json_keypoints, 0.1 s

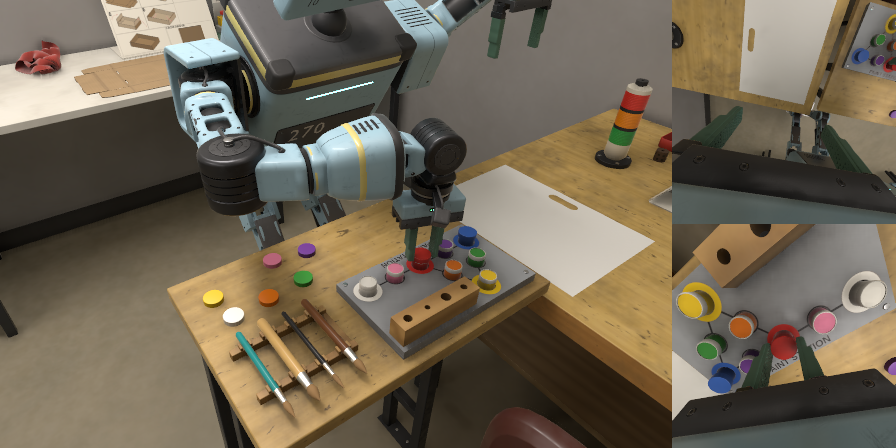R 516 -59 50, 0 -1 -100, -34 -94 1, 34. L 367 285 316, 0 0 -100, 0 -100 0, 110. Base. Camera 990 -563 610, -67 45 -59, 56 83 0
{"right": {"points": [515.8, -57.4, 169.8, 524.9, -33.5, 49.5, 506.6, -84.4, 50.2]}, "left": {"points": [366.5, 285.0, 436.2, 366.7, 219.9, 316.2, 366.5, 349.9, 316.2]}, "base": [0.0, 0.0, 0.000]}

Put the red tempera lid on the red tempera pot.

{"right": {"points": [515.8, -57.4, 170.1, 527.5, -26.5, 49.6, 504.2, -91.5, 50.5]}, "left": {"points": [366.6, 285.0, 435.9, 366.8, 219.9, 316.0, 366.6, 349.9, 315.9]}, "base": [-0.1, -0.1, 0.000]}
